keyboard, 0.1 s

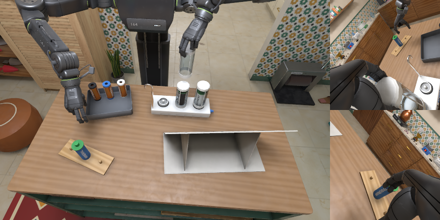R -309 610 436, 0 100 2, 19 2 -98, 68, tips 13 -1 105, 20 79 105, 5 79 106, -8 34 55, -18 33 50. L 96 446 619, -1 100 0, 62 0 79, 49, tips 13 -7 105, 20 -68 105, 5 -69 105, -9 -36 47, -18 -35 42. Base. Camera 775, 1 80 59, 100 -2 0

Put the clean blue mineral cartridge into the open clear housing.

R> a3 s26 e3 L> x15
